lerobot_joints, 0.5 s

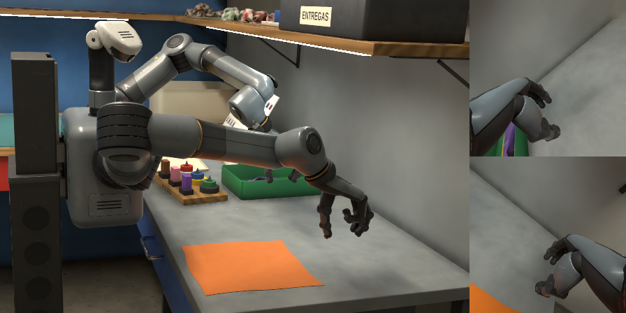R joints 64 128 -67 132 89 -40 35, 490 -432 106, 7 -1 -100, 100 -5 7, 48, tips 17 14 124, 26 79 125, 6 79 125, -13 40 67. L joints 127 39 -99 96 -90 68 -99, 504 -88 122, 3 4 -100, -100 3 -3, 48, tips 17 -14 124, 26 -79 125, 6 -79 125, -13 -40 66. Torso joints 458. Base. Camera -149 -1466 549, 34 91 -24, 94 -34 5
{"right_j1.pos": 64.0, "right_j2.pos": 128.3, "right_j3.pos": -67.4, "right_j4.pos": 131.7, "right_j5.pos": 89.3, "right_j6.pos": -39.9, "right_j7.pos": 34.7, "right_grip.pos": 50, "right_thumb_x.pos": 17.0, "right_thumb_y.pos": 14.3, "right_thumb_z.pos": 123.9, "right_index_x.pos": 26.4, "right_index_y.pos": 78.7, "right_index_z.pos": 124.8, "right_middle_x.pos": 5.6, "right_middle_y.pos": 78.7, "right_middle_z.pos": 124.8, "right_ring_x.pos": -13.1, "right_ring_y.pos": 40.4, "right_ring_z.pos": 67.1, "left_j1.pos": 127.2, "left_j2.pos": 39.1, "left_j3.pos": -99.0, "left_j4.pos": 95.5, "left_j5.pos": -89.6, "left_j6.pos": 68.2, "left_j7.pos": -98.6, "left_grip.pos": 50, "left_thumb_x.pos": 16.9, "left_thumb_y.pos": -14.2, "left_thumb_z.pos": 123.8, "left_index_x.pos": 26.5, "left_index_y.pos": -78.9, "left_index_z.pos": 124.5, "left_middle_x.pos": 5.6, "left_middle_y.pos": -78.8, "left_middle_z.pos": 124.7, "left_ring_x.pos": -13.1, "left_ring_y.pos": -39.8, "left_ring_z.pos": 66.2, "t1.pos": 458.3, "forward.pos": 0.0, "left.pos": 0.0, "turn_left.pos": 0.0}

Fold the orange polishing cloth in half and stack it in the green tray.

{"right_j1.pos": 64.0, "right_j2.pos": 128.3, "right_j3.pos": -67.3, "right_j4.pos": 131.7, "right_j5.pos": 89.3, "right_j6.pos": -40.0, "right_j7.pos": 34.7, "right_grip.pos": 50, "right_thumb_x.pos": 17.1, "right_thumb_y.pos": 14.2, "right_thumb_z.pos": 123.9, "right_index_x.pos": 26.4, "right_index_y.pos": 79.4, "right_index_z.pos": 124.7, "right_middle_x.pos": 5.6, "right_middle_y.pos": 78.6, "right_middle_z.pos": 124.8, "right_ring_x.pos": -13.2, "right_ring_y.pos": 40.4, "right_ring_z.pos": 67.2, "left_j1.pos": 127.7, "left_j2.pos": 21.2, "left_j3.pos": -96.7, "left_j4.pos": 79.8, "left_j5.pos": -88.7, "left_j6.pos": 68.5, "left_j7.pos": -96.0, "left_grip.pos": 50, "left_thumb_x.pos": 17.1, "left_thumb_y.pos": -15.0, "left_thumb_z.pos": 123.7, "left_index_x.pos": 26.7, "left_index_y.pos": -79.0, "left_index_z.pos": 124.4, "left_middle_x.pos": 5.6, "left_middle_y.pos": -78.5, "left_middle_z.pos": 124.1, "left_ring_x.pos": -13.3, "left_ring_y.pos": -40.1, "left_ring_z.pos": 65.5, "t1.pos": 458.2, "forward.pos": -0.2, "left.pos": 0.0, "turn_left.pos": 0.0}
